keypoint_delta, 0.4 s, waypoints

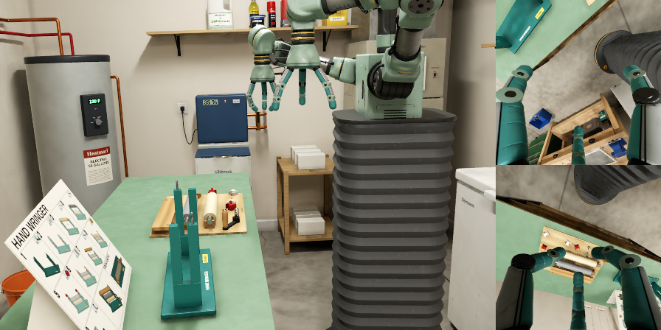R 52 164 1643, 0 100 0, -11 0 -99, 46, tips 0 -31 146, 27 16 147, -27 16 147. L 141 113 1199, 0 100 0, 8 0 100, 142, tips 0 82 147, 71 -41 147, -71 -41 147. Base. Camera 539, -1 22 97, 100 3 0

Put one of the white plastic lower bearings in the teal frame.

R427647518501500496498500505t500500500i500500500m500500500 L501500500499499500499499500
